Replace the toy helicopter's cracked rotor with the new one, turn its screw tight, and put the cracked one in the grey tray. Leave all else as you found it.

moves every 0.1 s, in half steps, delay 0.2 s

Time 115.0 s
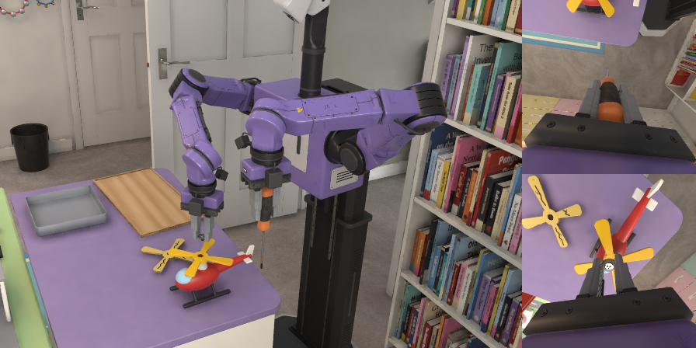C526 R469695561500600501596500473022e454625642 L506656526500600501590499544030e587597545

hold
hold
R500502500
hold
hold
hold
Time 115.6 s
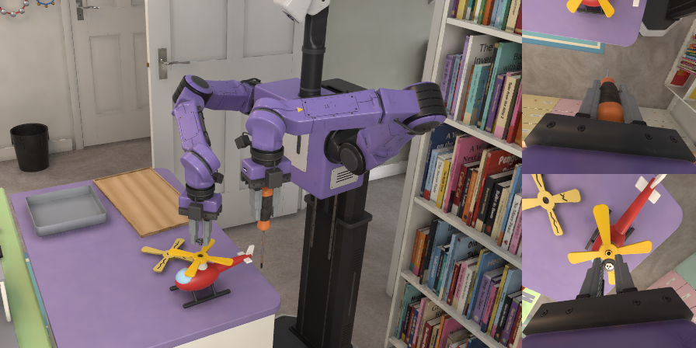C526 R468695558500600500597500477022e456627640 L506656526500600500590499544030e587597545

R500500500
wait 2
R500510500
R500520500
R500532500500498500500
R499538502
R499538502
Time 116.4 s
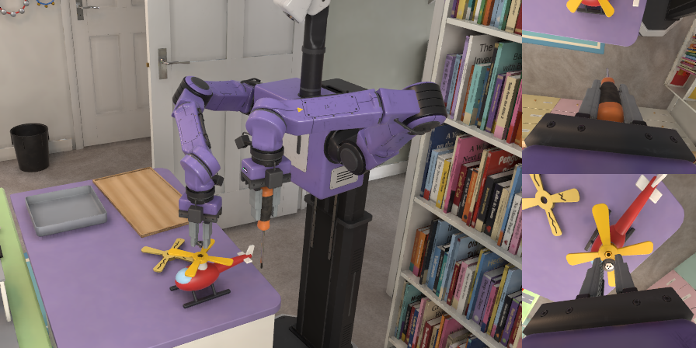C526 R468698558500600500597500477022e456628639 L506656526500600500590499544030e587597545

R499534502
R500526500
R500518500
hold
hold
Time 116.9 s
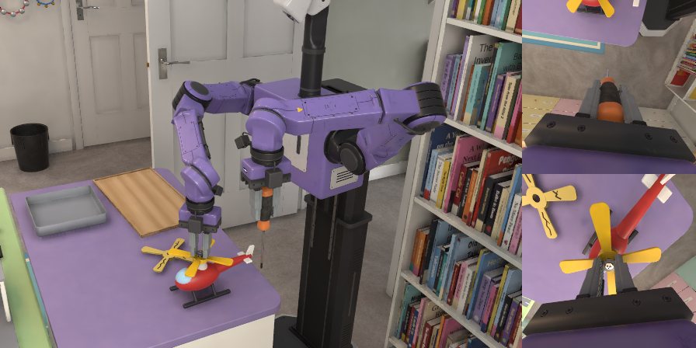C526 R468705558500600500597500478022e456631639 L506656526500600500590499544030e587597545

hold
hold
R500504500500548500500e504496498
R500504500500598500500
R500504500500636500500
R500504500500648500500e523470492
